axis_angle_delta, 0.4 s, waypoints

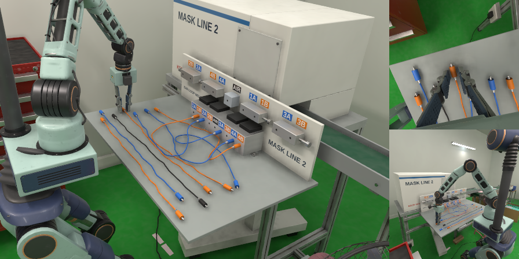R 364 354 23, 0 9 -100, 100 2 0, 24. Base. Camera -151 -991 696, 48 73 -48, 85 -53 5

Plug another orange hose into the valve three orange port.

position: 0.0 0.0 0.0; rotation: 0.60 -0.76 0.23 0.1; gripper: 0.0
base: 0.0 0.0 0.0
